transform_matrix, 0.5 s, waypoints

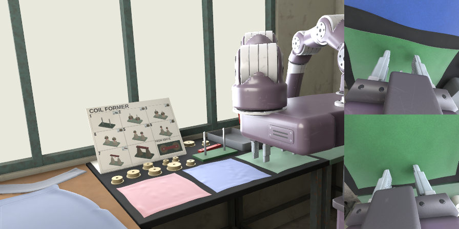R 460 -307 20, 0 0 -100, 100 8 0, 51. L 447 -134 24, 0 0 -100, 100 9 0, 51. Base. Camera -540 684 460, 90 -39 -18, -40 -91 -7
right matrix: -0.084 0.996 -0.002 0.460 0.996 0.084 0.002 -0.307 0.002 -0.002 -1.000 0.020; gripper: 0.051
left matrix: -0.093 0.996 0.000 0.447 0.996 0.093 -0.002 -0.134 -0.002 0.000 -1.000 0.024; gripper: 0.051
base: 0.000 0.000 0.000

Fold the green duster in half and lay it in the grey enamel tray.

right matrix: -0.084 0.996 -0.002 0.460 0.996 0.084 0.002 -0.307 0.002 -0.002 -1.000 0.014
left matrix: -0.093 0.996 0.000 0.447 0.996 0.093 -0.002 -0.134 -0.002 0.000 -1.000 0.017
